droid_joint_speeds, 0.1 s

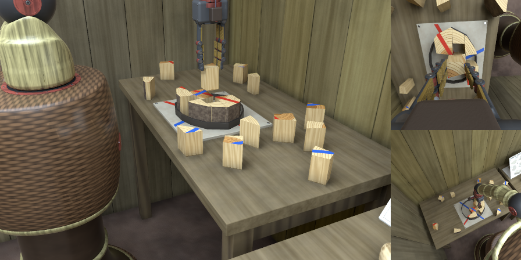R joints -17 3 37 103 1 37 94, 484 145 192, 1 1 -100, -97 -22 -1, 43. Torso joints 194. Base. Camera 258 -904 497, 15 88 -44, 98 -17 -1

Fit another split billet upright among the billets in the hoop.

[0.16, -0.03, 0.08, 0.09, -0.01, -0.15, -0.05, 0.71, 0.000, 0.000, 0.000, 0.00]
